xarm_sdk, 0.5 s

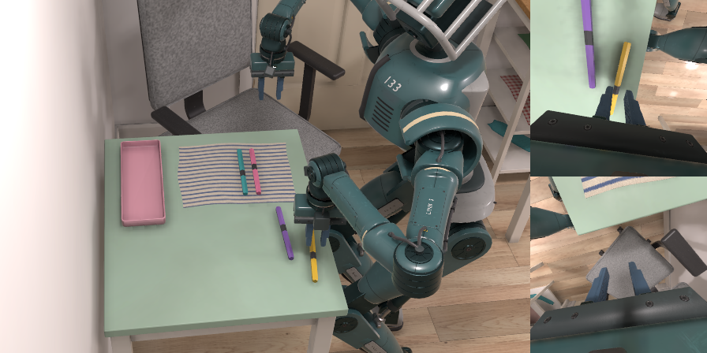R 349 -257 68, 0 0 -100, 100 6 0, 36. L 280 251 53, -1 1 -100, -100 5 1, 21. Base. Camera 533 1356 1290, -8 -72 -68, -100 6 6
right.set_servo_cartesian([349.4, -256.8, 68.0, -179.9, 0.1, 93.6])
right.set_gripper_position(277)
left.set_servo_cartesian([279.9, 250.9, 53.0, 179.6, 0.3, -93.0])
left.set_gripper_position(163)
base.move(0.0, 0.0, 0.0)

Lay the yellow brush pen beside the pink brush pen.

right.set_servo_cartesian([349.6, -256.6, 68.2, -180.0, 0.1, 93.7])
left.set_servo_cartesian([282.9, 249.0, 26.3, 179.5, 0.4, -92.9])
left.set_gripper_position(250)
base.move(-0.2, -0.1, 0.0)
